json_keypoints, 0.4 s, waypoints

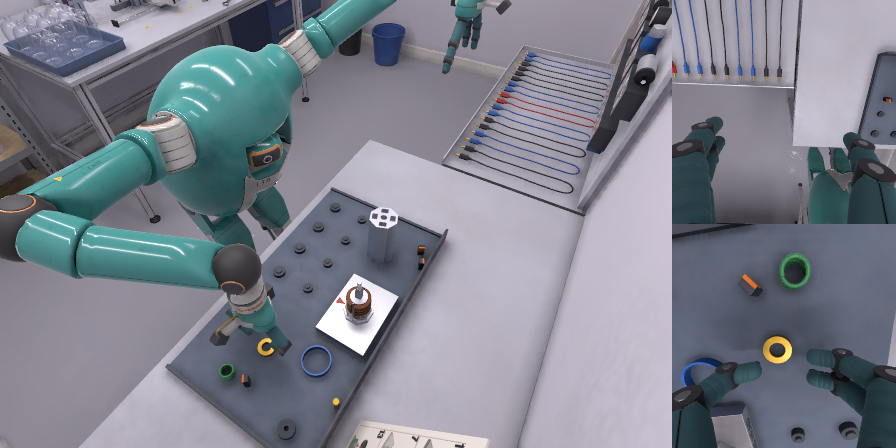R 447 -389 36, 1 0 -100, -100 7 -1, 43, tips 0 -30 129, 12 29 131, -12 29 130. L 485 348 301, 0 0 -100, 0 -100 0, 126, tips 0 75 145, 12 -74 147, -12 -74 147. Base. Camera 748 -564 728, -38 54 -76, 83 55 -2
{"right": {"points": [446.0, -389.3, 155.6, 478.1, -391.2, 35.9, 415.7, -386.8, 35.4], "thumb": [0.0, -30.3, 129.4], "index": [11.5, 29.3, 130.8], "middle": [-11.5, 29.5, 130.4]}, "left": {"points": [484.9, 348.4, 420.9, 485.0, 275.3, 301.0, 484.8, 421.4, 300.9], "thumb": [0.0, 75.1, 145.5], "index": [11.5, -74.1, 146.5], "middle": [-11.5, -74.1, 146.5]}, "base": [0.0, 0.0, 0.000]}

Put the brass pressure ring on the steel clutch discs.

{"right": {"points": [451.2, -395.0, 142.0, 483.5, -397.0, 22.2, 420.9, -392.5, 21.7], "thumb": [0.0, -30.0, 129.1], "index": [11.5, 29.1, 130.9], "middle": [-11.5, 30.0, 131.1]}, "base": [-0.1, -0.1, 0.000]}
